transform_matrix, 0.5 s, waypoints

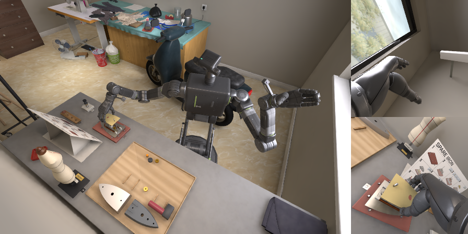R 257 -661 150, -2 -9 -100, 94 -33 1, 72, tips 15 3 124, 21 90 125, 5 89 126, -13 83 122, -26 83 111. L 410 309 664, 84 -32 44, 0 -81 -59, 96, tips 15 12 123, 21 -106 124, 4 -106 125, -13 -107 122, -28 -104 102. Base. Camera 986 -58 1088, -66 -11 -74, -19 98 3
right matrix: 0.331 0.944 -0.015 0.257 0.940 -0.331 -0.089 -0.661 -0.089 0.015 -0.996 0.150; gripper: 0.072; thumb: 0.015 0.003 0.124; index: 0.021 0.090 0.125; middle: 0.005 0.089 0.126; ring: -0.013 0.083 0.122; little: -0.026 0.083 0.111
left matrix: -0.546 -0.001 0.838 0.410 -0.491 -0.810 -0.321 0.309 0.679 -0.586 0.442 0.664; gripper: 0.096; thumb: 0.015 0.012 0.123; index: 0.021 -0.106 0.124; middle: 0.004 -0.106 0.125; ring: -0.013 -0.107 0.122; little: -0.028 -0.104 0.102
base: 0.000 0.000 0.000

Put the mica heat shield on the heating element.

right matrix: 0.330 0.944 -0.022 0.256 0.939 -0.331 -0.092 -0.661 -0.094 0.009 -0.995 0.113; gripper: 0.057; thumb: 0.016 0.021 0.124; index: 0.020 0.079 0.125; middle: 0.005 0.083 0.125; ring: -0.013 0.082 0.121; little: -0.028 0.086 0.109
left matrix: -0.546 -0.002 0.838 0.410 -0.490 -0.810 -0.321 0.309 0.680 -0.586 0.441 0.664
